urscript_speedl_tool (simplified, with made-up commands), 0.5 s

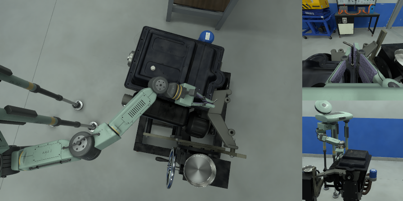R 249 862 133, 91 33 -25, -27 0 -96, 4. Camera 1885, 0 99 17, 100 0 0

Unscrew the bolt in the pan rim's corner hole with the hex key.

speedl(in_tool([-0.014, 0.001, 0.006, 0.03, 0.00, -0.02]), a=5)
rq_move(255)
